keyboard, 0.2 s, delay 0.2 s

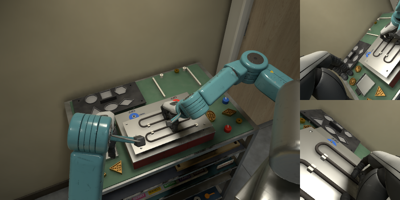R 47 755 575, -10 99 -5, -39 1 92, 22, tips 16 21 107, 17 71 108, 6 44 63. L -120 542 354, 0 100 1, 18 1 -98, 59, tips 15 -10 124, 21 -84 126, 4 -84 125. Base. Camera 1683, -2 73 68, 100 3 0

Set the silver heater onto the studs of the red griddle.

R> f10 x15
